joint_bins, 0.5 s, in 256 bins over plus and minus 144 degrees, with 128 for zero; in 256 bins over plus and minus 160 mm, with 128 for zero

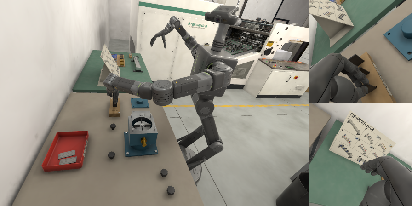R joints 120 91 -82 125 -89 91 -146, 333 -386 365, 0 0 -100, 100 0 0, 96, tips 15 -12 123, 21 106 124, 4 106 125, -13 107 122, -28 104 102. L joints 76 26 -85 56 111 -59 -58, 583 107 78, 0 0 -100, -21 98 0, 0, tips 15 -39 124, 24 -53 126, 6 -54 125, -10 -41 57, -21 -40 52. Torso joints 386. Base. Camera 373 945 641, -5 -84 -54, -99 -2 13

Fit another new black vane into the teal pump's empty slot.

128 128 128 128 128 128 128 255 128 128 128 128 128 128 128 128 128 128 128 128 128 128 128 131 129 129 130 128 126 131 0 128 128 128 128 128 128 128 128 128 128 126 127 127 127 127 128 128 128 128
